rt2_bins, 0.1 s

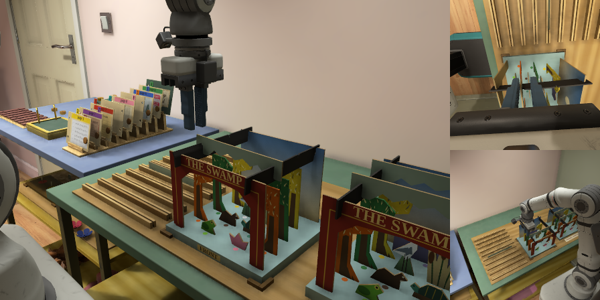R 476 111 215, -1 0 -100, 100 4 -1, 18. Base. Camera 21 -421 411, 67 66 -34, 70 -71 -1

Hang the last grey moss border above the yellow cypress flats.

0 133 143 112 128 128 128 213 128 128 128
